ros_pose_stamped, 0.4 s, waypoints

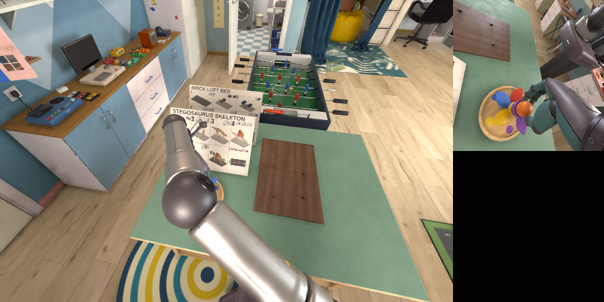R 385 433 179, 7 15 -99, -41 -90 -17, 21, tips 4 26 122, 26 62 125, 5 62 125, -10 43 56, -22 42 50. Base. Camera 3 173 811, 63 24 -73, 36 -93 0
pose: {position: {x: 0.3849, y: 0.4331, z: 0.1792}, orientation: {x: -0.974, y: 0.211, z: -0.019, w: 0.083}}
gripper: {position: 0.0209}
thumb: {thumb_x: 0.0039, thumb_y: 0.0260, thumb_z: 0.1219}
index: {index_x: 0.0256, index_y: 0.0616, index_z: 0.1252}
middle: {middle_x: 0.0053, middle_y: 0.0622, middle_z: 0.1249}
ring: {ring_x: -0.0100, ring_y: 0.0426, ring_z: 0.0555}
little: {little_x: -0.0219, little_y: 0.0419, little_z: 0.0504}
base: {forward: 0.0000, left: 0.0000, turn_left: 0.000}

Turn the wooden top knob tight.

pose: {position: {x: 0.3873, y: 0.4347, z: 0.1788}, orientation: {x: -0.983, y: 0.158, z: -0.013, w: 0.087}}
gripper: {position: 0.0287}
thumb: {thumb_x: 0.0036, thumb_y: 0.0211, thumb_z: 0.1221}
index: {index_x: 0.0263, index_y: 0.0662, index_z: 0.1254}
middle: {middle_x: 0.0053, middle_y: 0.0666, middle_z: 0.1252}
ring: {ring_x: -0.0101, ring_y: 0.0428, ring_z: 0.0553}
little: {little_x: -0.0215, little_y: 0.0419, little_z: 0.0503}
base: {forward: 0.0000, left: -0.0002, turn_left: 0.000}
